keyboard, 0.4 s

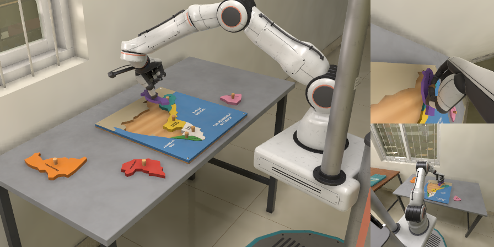R -129 798 1657, 36 93 8, -13 -4 99, 1, tips 24 50 154, 26 80 156, 9 64 89, -14 61 79, -31 59 72. Base. Camera 870, 0 49 87, 100 1 0

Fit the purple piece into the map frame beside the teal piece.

> d2 f23 w11 k1 e5 x1
